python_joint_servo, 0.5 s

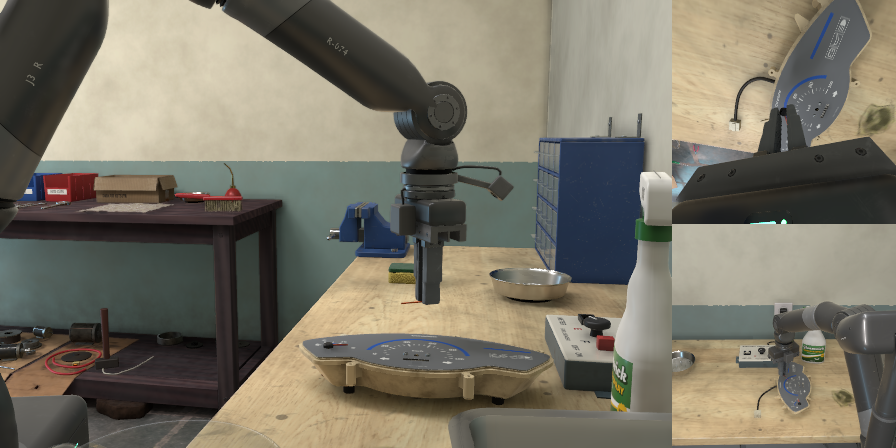R joints -13 22 -1 100 1 57 -1, 591 120 111, 0 1 -100, 22 -98 -1, 10. Camera 412 -656 307, 8 99 -14, 100 -8 -1
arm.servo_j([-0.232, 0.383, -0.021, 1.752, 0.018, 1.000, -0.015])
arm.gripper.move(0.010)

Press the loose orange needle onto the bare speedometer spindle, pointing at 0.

arm.servo_j([-0.220, 0.345, -0.119, 1.888, 0.053, 0.910, 0.281])
arm.gripper.move(0.000)
